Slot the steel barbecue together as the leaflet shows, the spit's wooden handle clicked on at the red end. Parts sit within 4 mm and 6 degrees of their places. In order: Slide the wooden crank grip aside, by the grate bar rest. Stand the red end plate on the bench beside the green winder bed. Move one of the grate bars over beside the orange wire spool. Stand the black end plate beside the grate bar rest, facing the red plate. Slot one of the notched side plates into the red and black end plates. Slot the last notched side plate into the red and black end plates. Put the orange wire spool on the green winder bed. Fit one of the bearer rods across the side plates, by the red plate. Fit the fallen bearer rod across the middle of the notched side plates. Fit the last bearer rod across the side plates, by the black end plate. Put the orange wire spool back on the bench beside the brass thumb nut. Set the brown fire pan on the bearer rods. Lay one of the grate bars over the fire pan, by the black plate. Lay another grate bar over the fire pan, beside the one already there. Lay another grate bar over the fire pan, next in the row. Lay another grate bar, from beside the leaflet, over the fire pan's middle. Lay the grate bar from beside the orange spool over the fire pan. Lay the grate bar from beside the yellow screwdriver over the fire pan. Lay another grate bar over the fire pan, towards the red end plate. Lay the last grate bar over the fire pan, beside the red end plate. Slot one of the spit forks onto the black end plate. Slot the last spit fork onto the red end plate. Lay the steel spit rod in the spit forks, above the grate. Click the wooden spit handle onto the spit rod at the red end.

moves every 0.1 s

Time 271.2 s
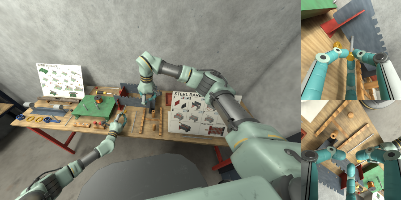C546 R495615356498600498403498475024t500480633i517509633m483510633e561566331 L448663367516507598501400507010t500512645i511493645m488493646e403629255

L505498532t498468476
L504498525t498468476
L502498514t498468476
Lt498471479i466520469m538520464
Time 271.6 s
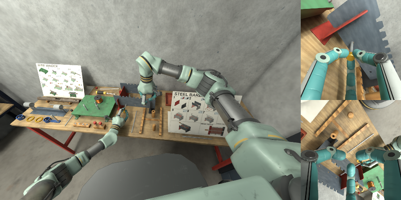C546 R495615355498600498403498475024t500480633i517509633m483510633e561566331 L449662377516507598501400507010t500512645i511493645m488493646e408628263

L500498500t498468476i463521465m541522459
Lt498468476
Lt498468476
Lt498468476
Lt498468476
L501498501t498468476
L502497504499500500500t498468476
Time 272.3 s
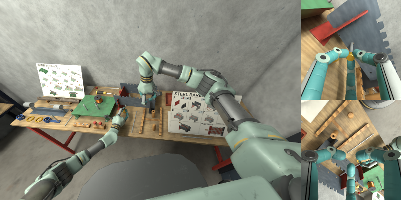C546 R495615356498600498403498476024t500480633i517509633m483510633e561566331 L449663377516507598501400507010t500512645i511493645m488493646e408628263

L502497509t498468476e505496513
L503497513t498468476m541522458e507495516
L503497516t498468476e510494519
L504498516t498468476
